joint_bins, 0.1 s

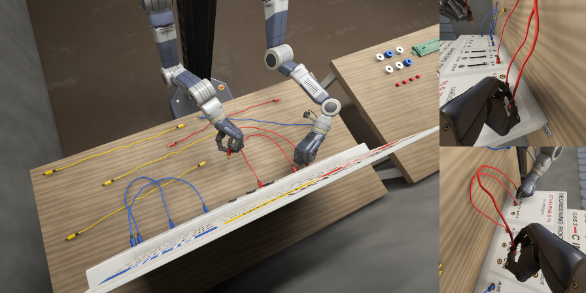R joints 2 24 -9 102 13 -69 -72, 595 -148 154, 67 -35 -65, 44 90 -3, 2, tips 19 35 107, 18 59 108, 6 45 63, -10 43 56, -22 42 50. L joints 1 49 13 45 43 -62 -131, 737 154 71, 77 0 -64, 0 100 0, 3, tips 18 -35 107, 19 -59 108, 7 -46 62, -10 -43 56, -22 -41 51. Torso joints 573. Base. Camera 742 -316 868, -24 20 -95, 39 92 9

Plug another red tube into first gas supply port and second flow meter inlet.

134 132 129 115 149 132 105 0 128 127 128 128 128 128 128 128 128 128 128 128 128 128 128 128 128 128 128 128 128 128 0 128 128 128 128 128 128 128 128 128 128 128 128 128 128 128 128 128 128 128
